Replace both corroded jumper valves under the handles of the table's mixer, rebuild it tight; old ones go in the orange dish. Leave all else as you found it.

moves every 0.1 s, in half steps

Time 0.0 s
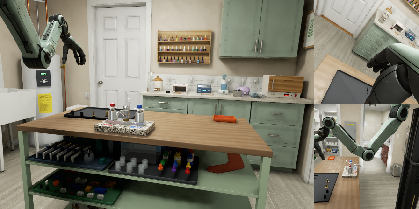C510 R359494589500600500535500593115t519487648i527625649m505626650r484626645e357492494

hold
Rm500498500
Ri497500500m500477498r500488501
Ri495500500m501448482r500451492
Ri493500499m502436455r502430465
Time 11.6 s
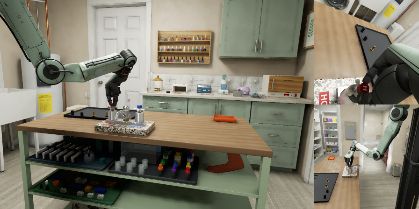C510 R442548517500600500437500578011t519536649i521577651m508554576r486551567e394508451

R500500500500542500500t501495500i499504499m500500501r500499501
R500500500500558500500t501494500i499505499m500499507r500498506
R500500500502570499500t500496500m500498509
R499500498502578499500t500499500i500501500m500498509r500499507
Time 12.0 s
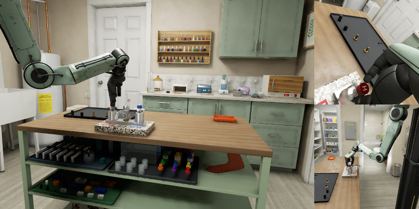C510 R442548517500600499466500594017t520531649i521581650m508553580r486550571e385512444

R499500498500580500500t500501500i500499500m500500506r500499506
R498500501500578500500m500501504r500499506
R499500503501572497500
R500500500501566497500m499501502
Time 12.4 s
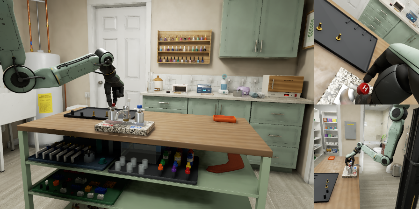C510 R442548517499600500531501595017t520531649i521581650m508552588r486548579e372515437

R500500500499564498500
R500500500500564500500
R498500501502562499500
R498500501499562498500
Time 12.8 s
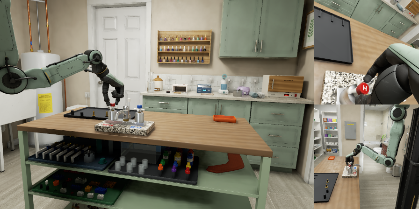C510 R442548517499600500572500570017t520531649i521581650m508553589r486548580e366515433

R500500500499562498500
R501500502500562500500
R501502502500564500500
R500500500498566501500
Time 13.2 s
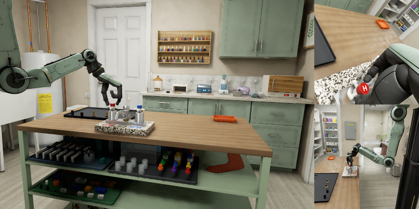C510 R442548517500600501596500529017t520531649i521581650m508553589r486548580e366515436

R498500501498572501500
R499500503498576501500
R501500502498578501500
R500500500498578501500
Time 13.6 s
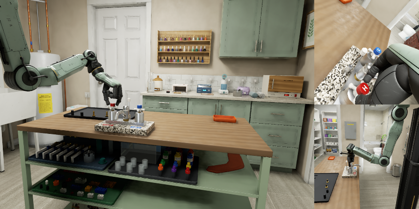C510 R442548517500600501596500473017t520531649i521581650m508553589r486548580e371513447

R500500500498556501500
R498500501498524501500
hold
hold
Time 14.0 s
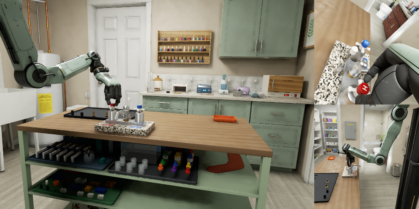C510 R442548517501600500586499449017t520531649i521581650m508553589r486548580e374511454

Ri499501500
Rt500504500i500497500
Rt500505500
Rt499505500i500496500
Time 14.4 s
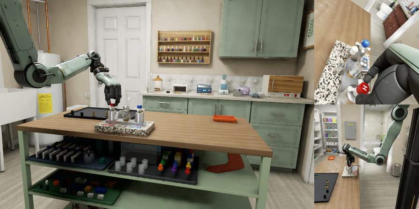C510 R441548517500600500586500450013t520534649i521580650m508553589r486548580e374511454

Rt499504500i500496500
Rt500499500i500496500
Ri500496500
Rt500504499i500497499
Rt501510498i501493498m500500497r500500497
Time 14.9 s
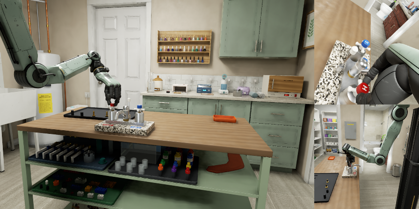C510 R442548517500600500586500450011t520535649i521577650m508553589r486548580e375511454

R500500500t501515496i502489496m500500496r500500496
hold
R500500500500486500500i502489497m500500496r500500497
R500500500500466500500m500500496r500500497
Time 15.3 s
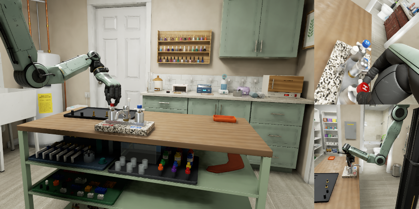C510 R441548517500600500588500453008t520537648i521576649m508553585r486548575e374512453

R502500499500444500500t501512497r500500497
R502500499500428500500i501488497m500500496r500501497
R500498500502422499500r500501497
R500500500502424499500m500500497r500501497
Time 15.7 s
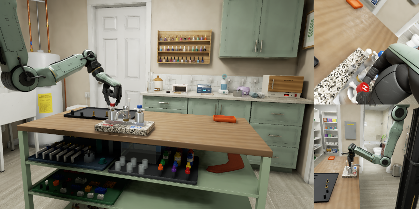C510 R442548517500600499600500501008t520537649i521576650m508553580r486549571e369514442

R500500500502428499500m500500497r500501497
R500500500502434499500
R500500500503436501500m500501497r500501498
R500498500503438501500
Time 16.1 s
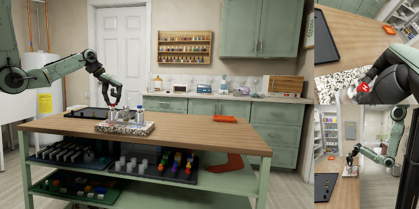C510 R442548517500600499586500551008t520537649i521576650m508554577r486550568e366515434

R500498500502438499500
R500500500500440500500
R500500500500438500500
R500500500500436500500
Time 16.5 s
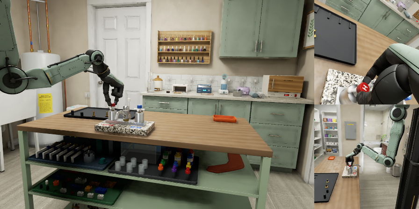C510 R442548517500600500554500584009t520537649i521576650m508554575r486551567e367515434

R500500500500436500500
R500498500500432500500
R500498500500426500500
R500500500500422500500
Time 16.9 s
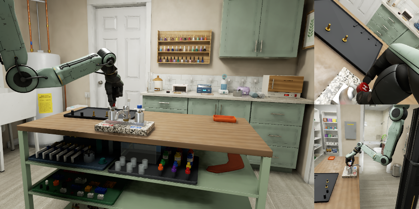C510 R442548517501600500505500600009t520537649i521576650m508554575r486551567e377514439

R500500500498416501500
R500500500498414501500
R500500500498412501500
R500498500498428501500
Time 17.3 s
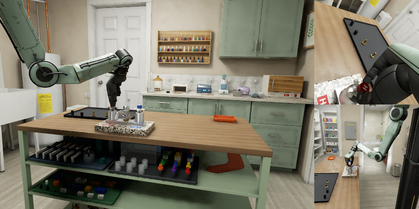C510 R442548517501600500443500582009t520537649i521576650m508554575r486551567e392509449

R500498500499464503500
hold
hold
R497500499499504498500t500510497i502490497r500501500
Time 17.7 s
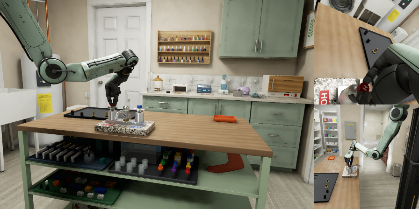C510 R442548517500600500431500572009t520538649i521576650m508554575r486551567e396507452

R498500501499510498500t500504499i500496499
R500500500500524500500t501500500i500501500r500499500
R499500498500542500500t501500500r500499500
R499500498500562500500t501499500i500501500
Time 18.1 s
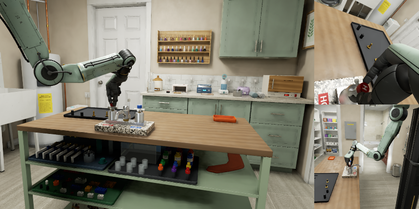C510 R442548517500600500441500581011t520536649i521578650m508554575r486551568e392509449

R499500498500578500500i500501500
R498500501502586499500t500497500i499502500
R498500501502584499500t500497500i499503500
R500498500502578499500t500496500m500500502r500499502
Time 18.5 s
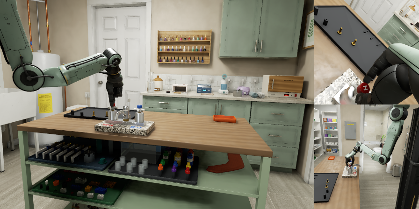C510 R441548517499600500503500600014t520534649i520580650m508554575r486550567e378514440

R500498500501574497500t500498500i500501500m500499506r500499506
R500500500499570498500m500499507r500500508
R500500500499566498500t499499500m500499509r500499507
R500500500501562497500m500501505r500499506
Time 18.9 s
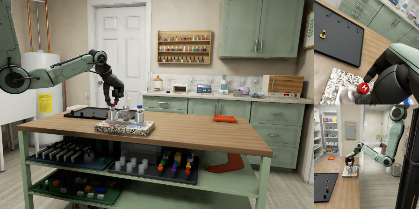C510 R442548517499600500553501585016t520532649i520581650m508553583r486549575e368515435

R500500500502562499500m500501504r500499504
R500500500500562500500m500500503
R499500503499562498500m500500502r500500501
R499500503499562498500m500500502
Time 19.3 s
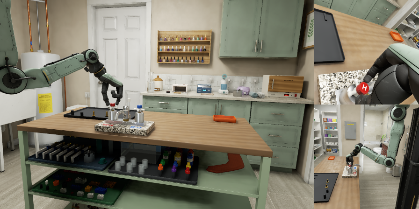C510 R442548517500600500586500551017t519531649i520581650m508553588r487548579e365515434

R500500500500564500500m500500502
R500502500498564501500
R501502502498568501500
R499500503498574501500
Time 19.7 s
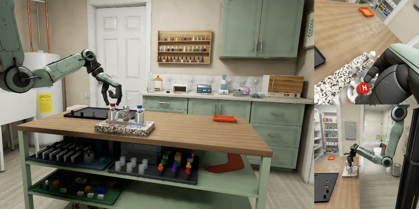C510 R442548517500600500600500503017t519531649i520581650m508553589r487548579e368515440

R498500501498580501500
R500500500498582501500
R501500502498558501500
hold
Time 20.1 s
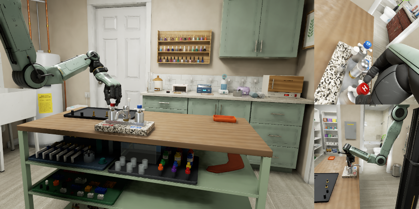C510 R442548517501600500587499451017t519531649i520581650m508553589r487548579e374512454

hold
hold
R499500498
Rt500501500i500498500
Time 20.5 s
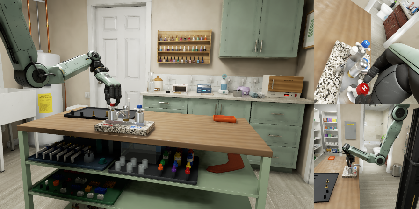C510 R442548517500600500587500450017t519531649i520581650m508553589r487548579e375511454

Rt500505500i500495500
Ri500494500
Rt500505500i501494500
Rt500504500i501494500
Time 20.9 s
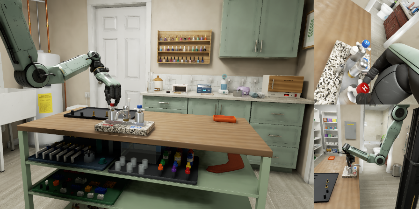C510 R442548517500600500587500450011t520535649i521577651m508553589r487548579e374511454

Rt500503499i501495499
Rt500508498i501491497m500500497r500500497
Rt501513496i502487495m500500496r500500496
Ri502488496
R500500500500486500500t501513496i502487496m500500496r500500497
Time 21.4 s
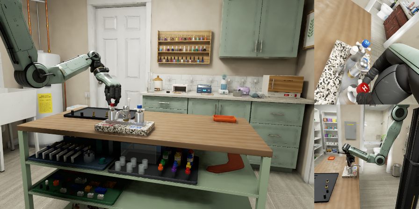C510 R442548517500600500587500450009t520536649i521575650m508553586r487548576e375511454

R500498500500464500500m500500496r500500497
R500498500500442500500t501513497m500500496r500500497
R500500500502426499500m500500496r500501497
R498498501502422499500m500500496r500501497
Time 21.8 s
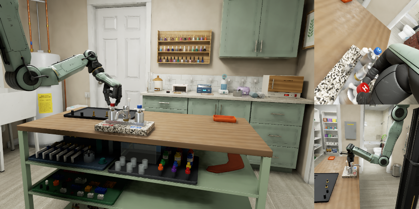C510 R442548517500600499599500488009t520536648i521575650m508553581r487549572e370514444

R497498499502426499500
R500498500502430499500m500500497r500501497
R500498500502434499500
R500498500503436501500m500501498r500501498
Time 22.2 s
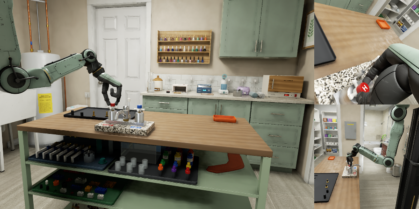C510 R442548517500600499591500541009t520537649i521575650m508553577r486550569e366515435

R500498500503438501500
R499498498502438499500
R500498500500440500500
R500498500500438500500
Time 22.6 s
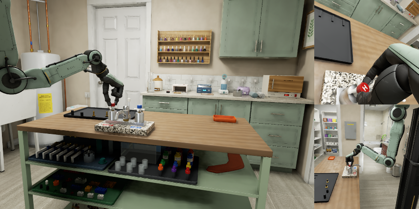C510 R442548517500600500563500578009t520537649i521575650m508554576r486551568e367515434

R499498498500436500500
R500498500500436500500
R500498500500432500500
R499498498500426500500
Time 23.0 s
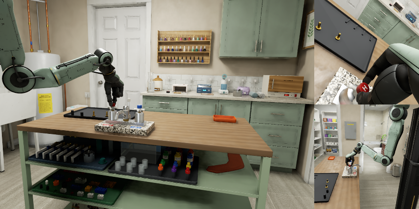C510 R442548517501600500518500598009t520537649i521575650m508554576r486551568e374514438

R499498498500420500500
R500498500498416501500
R500498500498414501500
R500498500499412503500
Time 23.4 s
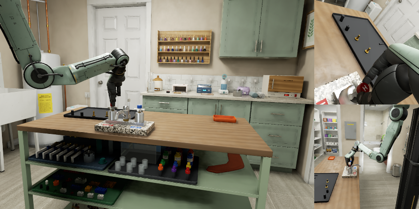C510 R442548517501600500456500590009t520537649i521576650m508554576r486551568e389510447

R500498500499432503500
R500498500500468500500
R499498498
hold
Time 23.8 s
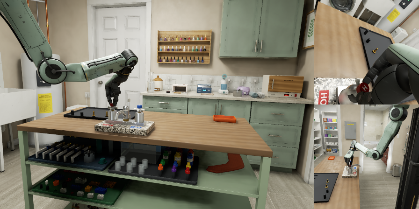C510 R442548517500600500431500572009t520537649i521576650m508554576r486551568e396507452

hold
R500498500498504501500t501506498i501493498
R500498500500510500500t501500500i500499500
R499498498500524500500t500499500i500501500
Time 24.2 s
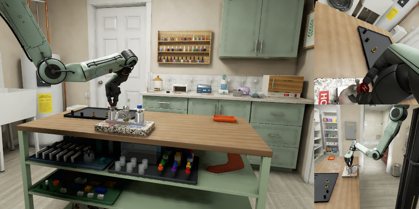C510 R442548517500600500433500574010t520536649i521576650m508554576r486551568e395507451

R499498498500540500500
R499500498500562500500t500499500i500501500
R499502498500578500500t500499500
R500500500500584500500t500496500i499504500
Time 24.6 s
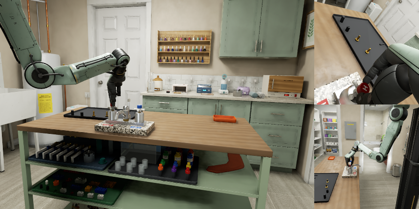C510 R442548517499600499471500596012t520535649i521578650m508554576r486551568e385511444

R500500500502584499500i499504499
R498500501501578497500m500500501r500500501
R498500501501574497500i500501500m500499506r500498506
R500500500502570499500m500500507r500497508
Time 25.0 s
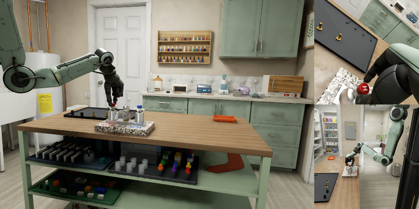C510 R442548517500600500530500595017t519531649i520582650m508554578r487550570e372515437

R500500500500564500500m500499505r500498508
R500500500499562498500i500499500m500500503r500500506
R500500500499562498500m500500503
R498500501500562500500
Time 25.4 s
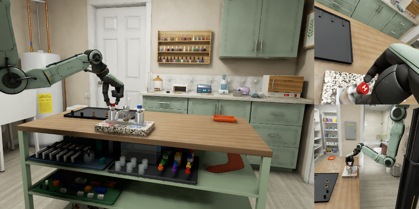C510 R442548517500600500571500570017t519531649i520582650m508553584r487548579e366515434

R498500501500562500500m500500503r500500501
R500502500499564498500
R500502500499564498500m499500503
R501500502500564500500
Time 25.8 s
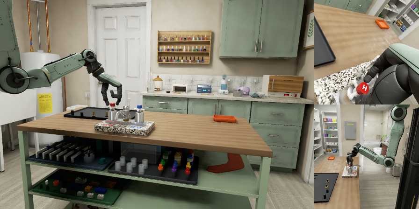C510 R442548517500600500594500535017t519531649i520582650m508553587r487548579e366515436

R499500503498570501500m500500502
R499500503498574501500
R501500502498580501500
R500500500498582501500m500500501
